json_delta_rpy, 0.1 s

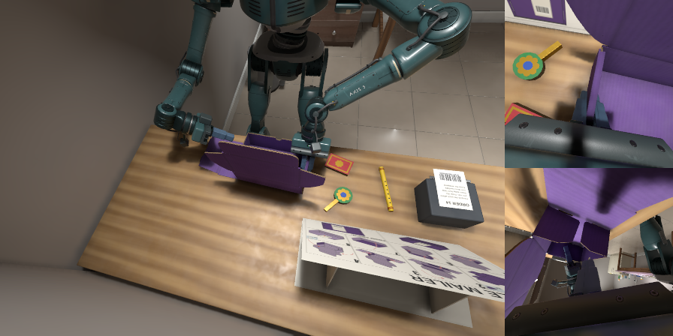R 478 -82 110, -17 82 -54, -82 -43 -38, 0. L 516 182 36, 50 1 -87, -3 -100 -3, 9. Base. Camera 871 192 726, -42 -24 -88, -27 95 -13

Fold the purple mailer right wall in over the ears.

{"right": {"position": {"x": 0.5, "y": -12.0, "z": -0.9}, "rotation": {"roll": -3.0, "pitch": -4.6, "yaw": 3.4}}, "left": {"grip": 0.04}}
